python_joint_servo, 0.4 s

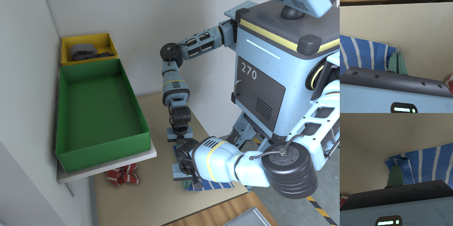R joints 82 17 -108 92 70 -67 8, 391 -45 795, 0 1 -100, -96 28 0, 0. L joints 89 26 -115 89 78 -60 -36, 437 138 794, -1 0 -100, 96 -27 -1, 2. Torso joints 502. Base. Camera 669 521 1553, -29 -71 -65, -93 36 1
right.servo_j([1.435, 0.294, -1.887, 1.599, 1.215, -1.177, 0.140])
right.gripper.move(0.000)
left.servo_j([1.549, 0.449, -2.012, 1.555, 1.355, -1.047, -0.633])
left.gripper.move(0.002)
torso.move(0.502)
base.move(0.000, 0.000, 0.000)

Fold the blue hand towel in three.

right.servo_j([1.443, 0.301, -1.858, 1.568, 1.298, -1.195, 0.067])
right.gripper.move(0.024)
left.servo_j([1.566, 0.460, -2.003, 1.575, 1.365, -1.064, -0.632])
left.gripper.move(0.000)
